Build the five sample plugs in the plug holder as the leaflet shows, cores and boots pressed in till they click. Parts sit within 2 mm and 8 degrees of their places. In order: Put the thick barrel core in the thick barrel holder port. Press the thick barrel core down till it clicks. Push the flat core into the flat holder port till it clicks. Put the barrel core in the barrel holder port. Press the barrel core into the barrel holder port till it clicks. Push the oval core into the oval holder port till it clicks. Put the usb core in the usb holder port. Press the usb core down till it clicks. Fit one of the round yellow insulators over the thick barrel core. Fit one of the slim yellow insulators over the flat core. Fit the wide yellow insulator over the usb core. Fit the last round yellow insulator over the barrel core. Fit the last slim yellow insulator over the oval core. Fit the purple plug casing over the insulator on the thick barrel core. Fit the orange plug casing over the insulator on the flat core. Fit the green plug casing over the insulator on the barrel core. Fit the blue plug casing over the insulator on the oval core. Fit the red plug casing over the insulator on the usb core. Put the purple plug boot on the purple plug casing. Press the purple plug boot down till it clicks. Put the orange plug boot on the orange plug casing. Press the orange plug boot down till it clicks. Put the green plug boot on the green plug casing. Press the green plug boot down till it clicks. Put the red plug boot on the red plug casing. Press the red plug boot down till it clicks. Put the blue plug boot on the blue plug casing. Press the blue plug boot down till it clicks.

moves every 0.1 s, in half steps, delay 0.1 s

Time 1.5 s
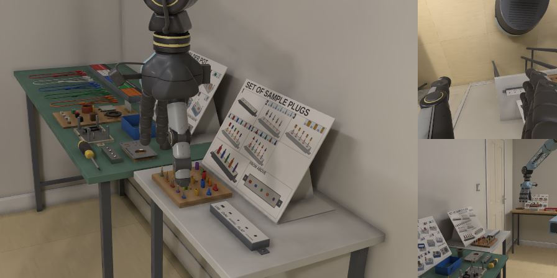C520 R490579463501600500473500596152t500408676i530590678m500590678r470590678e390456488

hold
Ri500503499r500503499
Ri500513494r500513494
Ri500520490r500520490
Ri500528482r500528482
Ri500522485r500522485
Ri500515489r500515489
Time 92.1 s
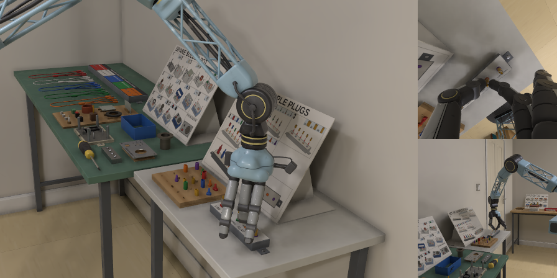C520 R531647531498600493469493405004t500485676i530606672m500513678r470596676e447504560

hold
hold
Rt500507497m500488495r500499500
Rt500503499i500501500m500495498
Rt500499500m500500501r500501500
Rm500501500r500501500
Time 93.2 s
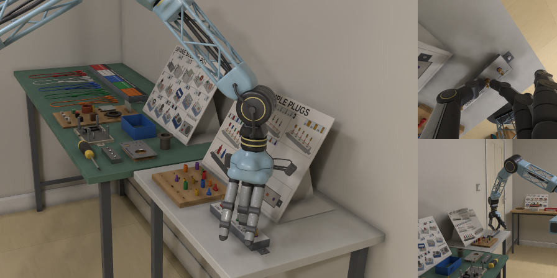C520 R531648531498600493469493405009t500483676i530604672m500515678r470596676e447505560

Rt500497500i500516489r500517490
Ri500514489r500516490
R500492500i500508494r500515489
R498482500i500505496r500511491
R494466508i500505496r500508493
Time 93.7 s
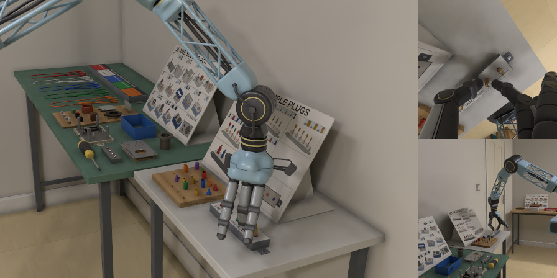C520 R531648531498600493469493405017t500479676i530620662m500519678r470616664e447505560

R486452520500502500500
R468456546498506500500
R448472574498512500500r500501499
R434488598500518502500
R428494606500522502500
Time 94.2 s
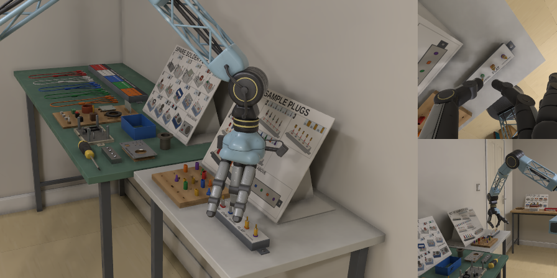C520 R523639542499600493464493407017t500479676i530624657m500519678r470624657e436495569

R426498608500526502500
R424500610500528500500
R430506602500528500500
R440512586500524502500
R460522558500520502500
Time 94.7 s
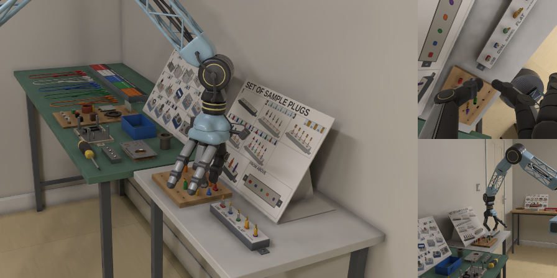C520 R506639567497600494445493417017t500479676i530624657m500519678r470624657e423491583

R478526532500514502500
R490522512
hold
hold
hold
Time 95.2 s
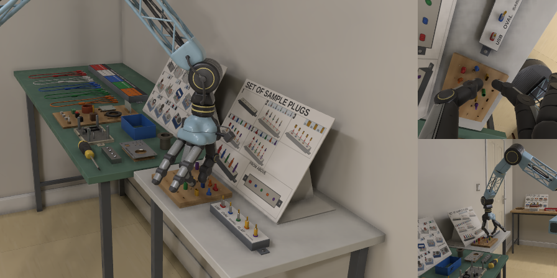C520 R500644576496600494436493423017t500479676i530624657m500519678r470624657e420494589

R500510498e502508506
R500522498500502500500
R498528498
R498526498
R498520498
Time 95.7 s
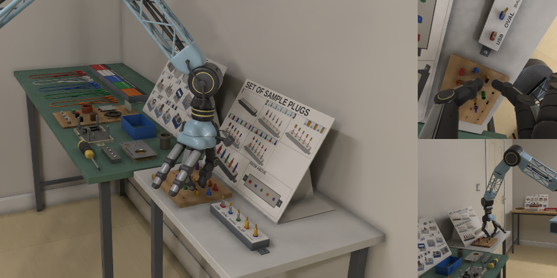C520 R500647576495600494435493424017t500479676i530624657m500519678r470624657e422496590

R500514500
R502508500
hold
R500500500
hold
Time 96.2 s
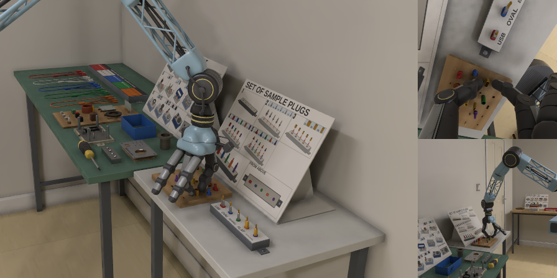C520 R500650576495600494436493424017t500479676i530624657m500519678r470624657e423498590

Rt500502500m500498500
Rt500505500m500495500
Rm500495500
Rt500505500m500495500
Rt500505500m500494500
Rt500505500
Rt500501499m500498499
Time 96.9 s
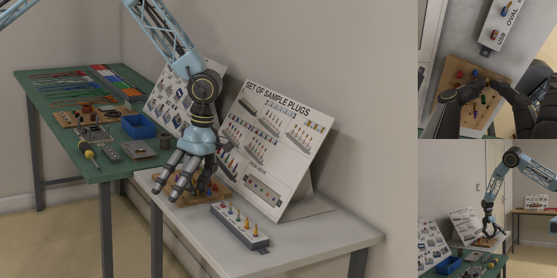C520 R500650576495600494435493424006t500484676i530624657m500514679r470624657e423498590

Rt500504498i500497503m500494497r500496504
Ri500494505r500493506
R500496500t500505498i500493506m500493497r500493506
R500492500i500493506r500492506
R500488500i500493505r500492506
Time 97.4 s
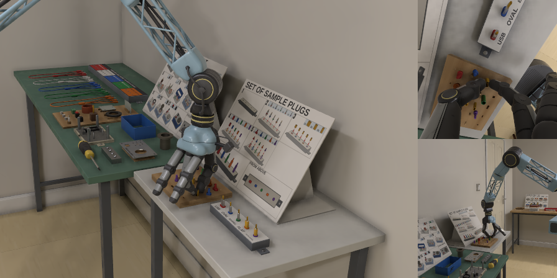C520 R500650576495600494435493424004t500485676i530620661m500513678r470619662e423498590

R500488500r500492506
Ri500497502r500493505
Ri500496503m500494498
Ri500495503
hold
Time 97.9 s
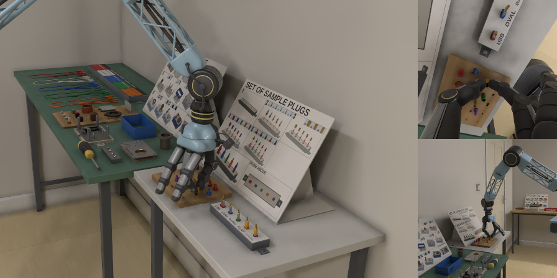C520 R500648576495600494435493424004t500485676i530612667m500512678r470609669e422497590

R500496498t500506498i500498501m500492497
R500490498t500508497i500496502m500488495r500497501
R500478500t500509497i500493504m500487495r500495503
R502458500i500492504m500486495r500494503
R508444492i500492504r500492504
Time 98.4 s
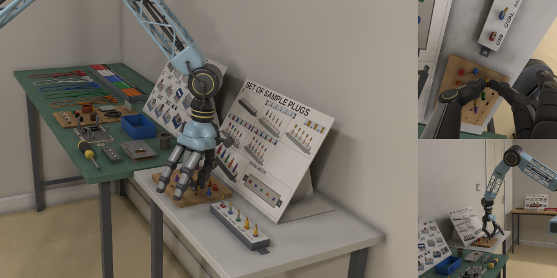C520 R500646575496600494435493424003t500486676i530605671m500512678r470606671e421496590

R530448468500510500500i500493503m500486494r500494503
R554462442500522500500r500494503
R568484430500536500500
R564498434500544500500
R546506454500540500500
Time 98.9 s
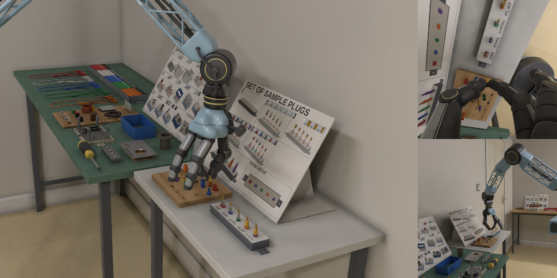C520 R509635566495600495425493434002t500486676i530596675m500512678r470597675e424494585

R528510470500532500500
R512508488i500499501r500498501
R502504496500506498500
hold
hold
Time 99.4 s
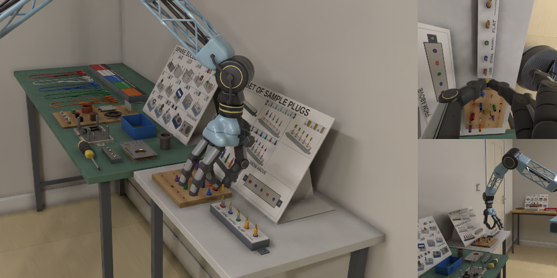C520 R516637559494600497412493453002t500486676i530595676m500512678r470595676e430499583

R500502500
R502504498
R504508496
R504510496
R504512496
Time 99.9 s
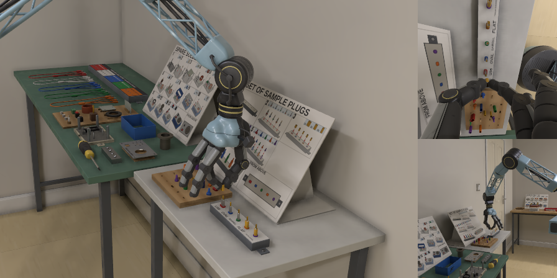C520 R517638559494600496412493453002t500486676i530595676m500512678r470595677e430500583

R504510496
R504510496
R502508498
R500508500
R500508500
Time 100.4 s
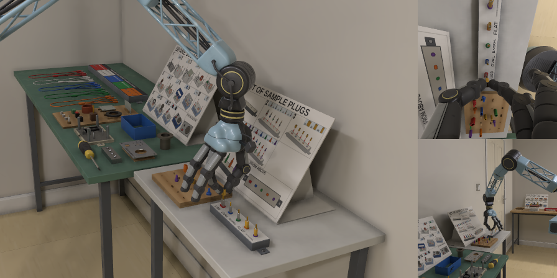C520 R517641558494600497412493453002t500486676i530595676m500512678r470595677e432502583

R500510498
R500512498
R500512500
R500512500
R500510500
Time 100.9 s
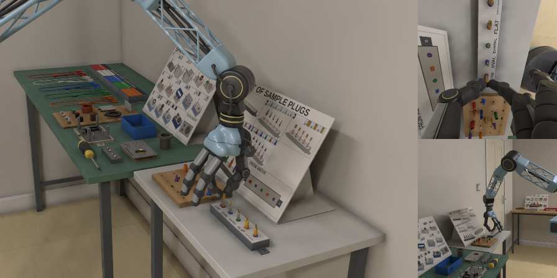C520 R517643558494600497412493453002t500486676i530595676m500512678r470595677e433503583

R500510500
R500512500
R500512500
R500512500
R500512500
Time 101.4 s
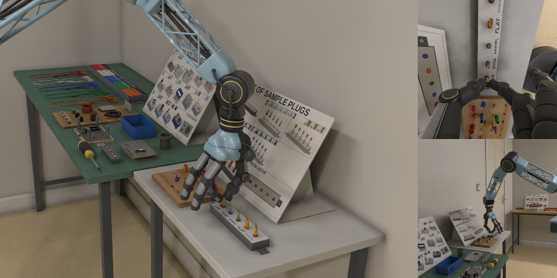C520 R517646558494600496412493453002t500486676i530595676m500512678r470595677e434505583

R500512500
hold
hold
hold
R500500500t500504498m500493497
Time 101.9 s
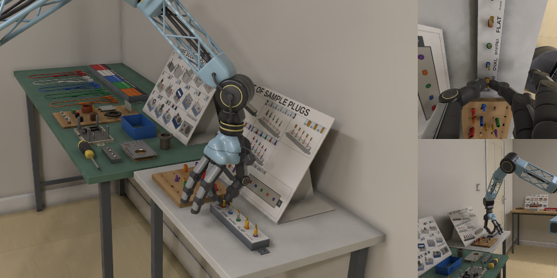C520 R517648558494600496412493453002t500486676i530595676m500512678r470595677e435506584

Rt500499500m500499500
Rm500501500
Rt500499500
Rt500499500m500501500
Rt500499500
Rt500495500i500502499m500505500r500502499
Ri500515492m500505499r500516491
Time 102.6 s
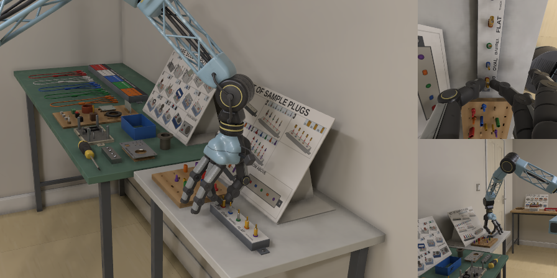C520 R518649558494600497412493453007t500484676i530595676m500514679r470595677e435506584

Ri500519489m500503499r500517491
Ri500519488r500517490
R500494500i500516489r500516489
R500484502i500512491r500512490
R494474512500498500500i500508493r500510492
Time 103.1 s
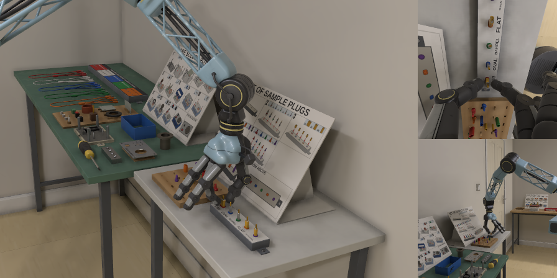C520 R518648558494600497412493453015t500480676i530619662m500518678r470617663e435506584

R482466528500492500500
R472468546500476500500i500504497r500505496
R464478560500456500500i500503497
R462492568500434500500i500505496
R460498570500416500500
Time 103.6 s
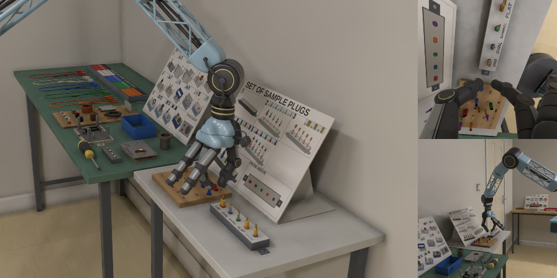C520 R512641568496600496425494434015t500480676i530623659m500518678r470623658e428499586

R460500570500404502500r500502498
R460498568500400502500
R460502568500404502500
R460502568500412500500
R464506560500428500500
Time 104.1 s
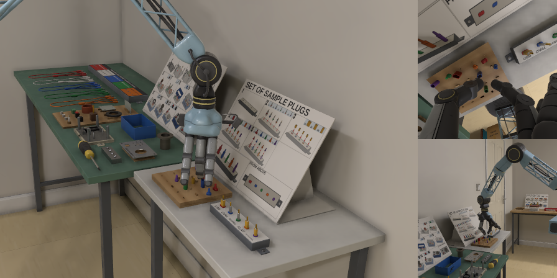C520 R501641586500600493500493400015t500480676i530625657m500518678r470623659e420491586

R474510542500448500500
R486512522500470500500
R496506508
hold
hold
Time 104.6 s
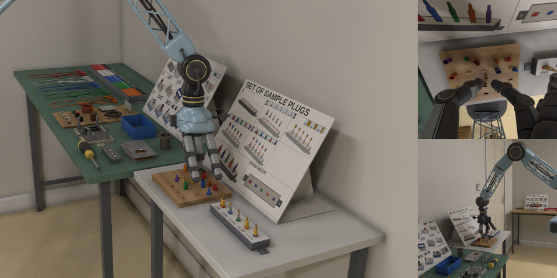C520 R497643594503600493532492406015t500480676i530625657m500518678r470623659e418489586

hold
R500512500
R502522500
R502530500
R500528500
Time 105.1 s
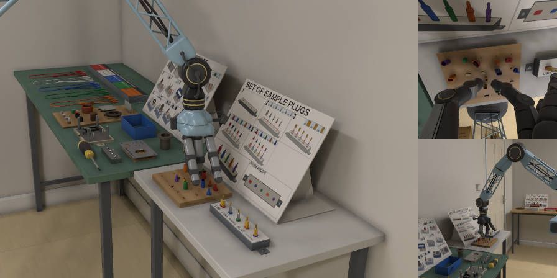C520 R497646594503600493532493405015t500480676i530625657m500518678r470623659e419490586

R498520500
R500514500
hold
hold
hold
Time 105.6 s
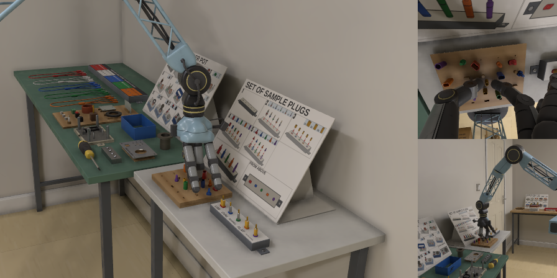C520 R497650594503600493532493405015t500480676i530625657m500518678r470623659e421493587

hold
Rt500502500m500499500r500502498
Rt500505500m500496500
R498500500
Rt500505500m500496500
Rt500505500m500496500
Rt500503500m500499500
Rt500503498i500498501m500495498r500502498
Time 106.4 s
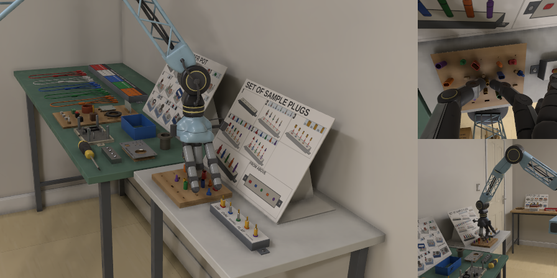C520 R497650594503600493532493405006t500485676i530625657m500514678r470622660e421493587

Rt500505497i500494505m500490496r500499501
R500498500t500508496i500493506m500486494r500494505
R500490500i500492506r500492507
R500476500i500492506r500491507
R500454498i500492506r500492506
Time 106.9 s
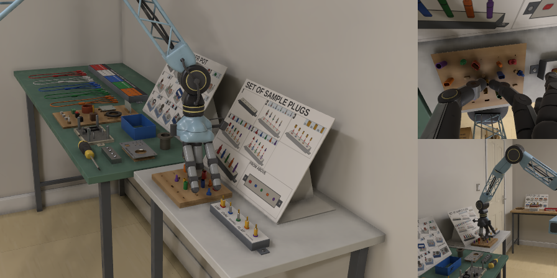C520 R497650594503600493532493405003t500486675i530618662m500513678r470617663e421493587

R504440494i500492505
R518438468500506502500i500492505r500497502
R536450436500516502500i500492505
R550470408500538500500i500492505
R556488398500560500500i500492505r500499500
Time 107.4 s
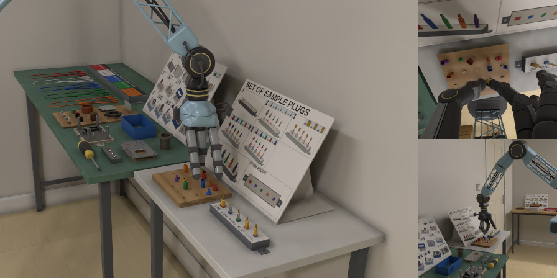C520 R502636585502600493524493403003t500486675i530605671m500513677r470608670e419486580

R558498396500578500500i500492504r500499501
R560502394500590500500r500497501
R558500394500596500500r500496502
R558500394498598500500i500497501r500497502
R554502402498590500500r500495503
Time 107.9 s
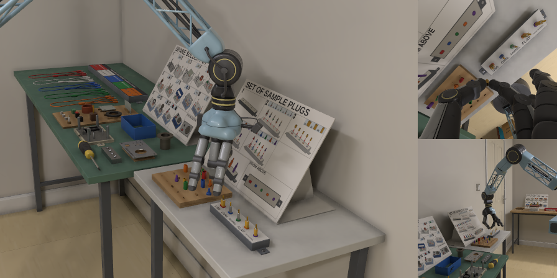C520 R515635561497600494459493409003t500486675i530596676m500513677r470605672e428493577

R548504414498580498500
R532508438500560498500r500498501
R520512464500540498500
R508510484500520500500r500499500
hold
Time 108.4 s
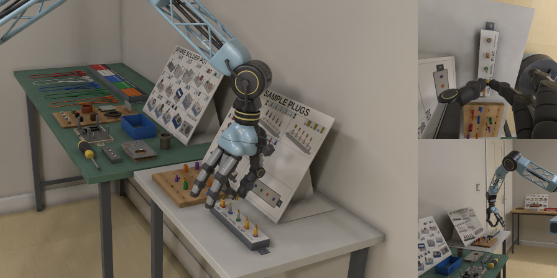C520 R525637542494600497413493451003t500486675i530594676m500513678r470601674e439502574

hold
R500498500r500497501
hold
R502504498r500496501
R502508496498500500500
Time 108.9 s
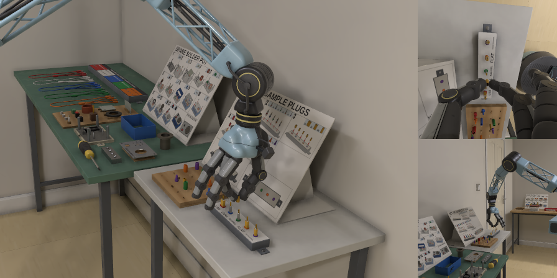C520 R526637542494600497412493454003t500486675i530594676m500513678r470598675e439503574

R502510494
R502510494498500500500
R502510494
R502510494498500500500
R500510496
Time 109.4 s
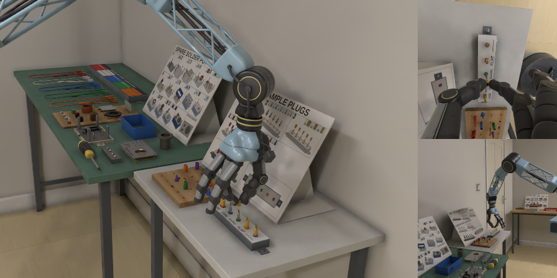C520 R527639540494600496412492454003t500486675i530594676m500513678r470595676e440505574

R500508498
R500508500
R500510500
R500510500
R500510500
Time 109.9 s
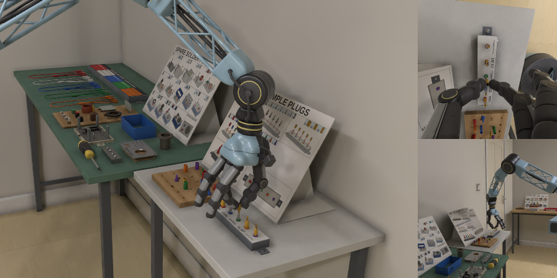C520 R527642540494600495412492454003t500486675i530594676m500513677r470595676e441506574

R500512500
R500512500
R500512500
R500512498
R500512498
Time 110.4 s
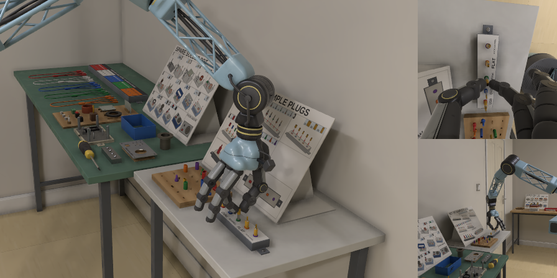C520 R527645540494600495412492454003t500486675i530594676m500513678r470595676e442508574

R500512500
R500512500
R498512500
hold
R500502500
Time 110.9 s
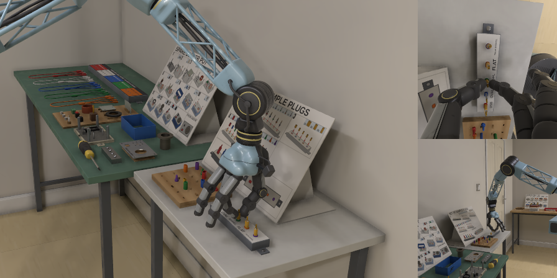C520 R527648540494600495412492454003t500486675i530594676m500513677r470595676e444510574

R500500500
hold
Rt500507498m500489496r500499501
Rt500503499m500496498r500500501
Rt500499500m500501500r500500499
Rr500500499
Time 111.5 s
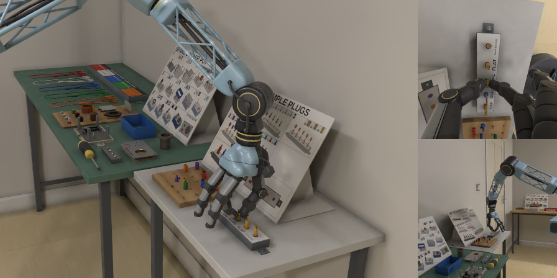C520 R527648540494600495412492454004t500486676i530594676m500513678r470595676e444510574

Rt500499500
Rt500499500m500501500r500501500
Rt500497500i500502499m500502500r500502499
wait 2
Ri500514493r500513493
Rt500499500i500520488m500501500r500517491
